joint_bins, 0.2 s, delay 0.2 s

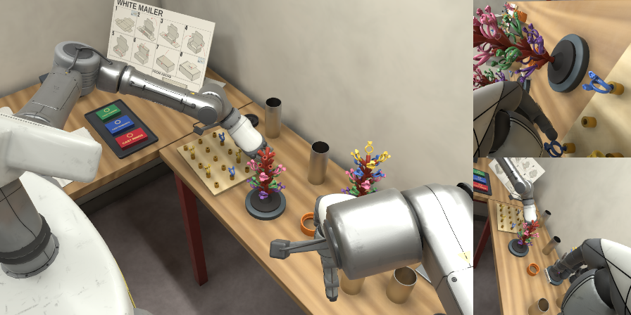R joints 80 96 -49 133 -71 64 -161, 387 -196 389, 0 0 -100, 71 70 0, 104, tips 9 -10 133, 25 112 135, 7 113 135, -11 113 131. L joints 60 68 -79 101 98 -26 -71, 681 274 46, 52 1 -85, 8 99 6, 12, tips 15 -30 134, 17 -71 136, 7 -46 80, -11 -44 71. Torso joints 721. Base. Camera 69 -405 960, 43 56 -71, 77 -64 -3

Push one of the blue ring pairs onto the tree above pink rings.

128 128 128 128 128 128 128 255 128 128 128 128 128 128 128 128 128 128 128 128 128 128 128 128 128 128 128 0 129 126 128 129 131 128 128 128 128 128 128 128 128 128 128 128
